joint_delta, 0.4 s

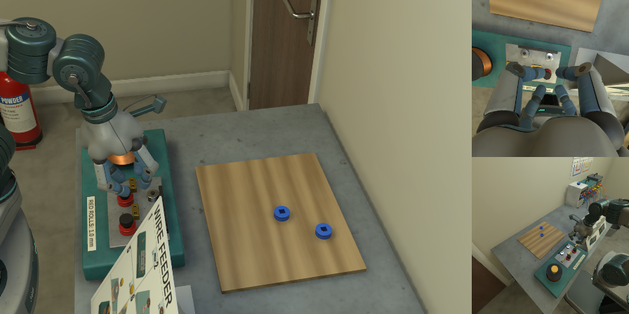R joints -72 89 -21 127 -4 62 114, 382 91 203, 21 -3 -98, -59 -80 -10, 34, tips 0 -27 157, 27 0 158, 0 26 157, -26 0 157. Torso joints 583. Base. Camera 397 -698 959, 17 72 -67, 98 -21 2

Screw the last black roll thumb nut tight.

done
